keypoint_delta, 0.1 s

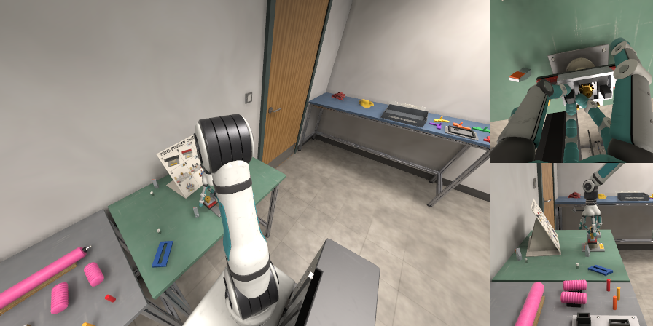R -156 658 576, 3 100 0, 95 -3 -30, 16, tips 0 -16 146, 92 -30 144, 9 13 146, -10 14 146, -97 -31 142. Base. Camera 771, 0 63 78, 100 0 0

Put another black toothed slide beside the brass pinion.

R500500500496500502504500499t500499500i503499498m502503500r498501499l498499499
